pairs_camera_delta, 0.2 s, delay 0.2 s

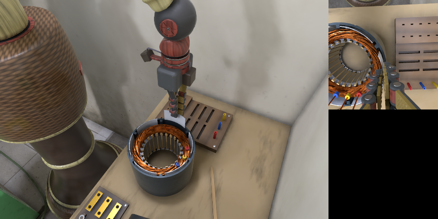R 33 4 636, 4 65 76, 50 -67 55, 1. Camera 684, -4 -65 -76

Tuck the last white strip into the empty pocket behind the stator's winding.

position x=+0 y=+4 z=+5 rotation rx=+0.0 ry=+0.1 rz=+0.0 grip=-1
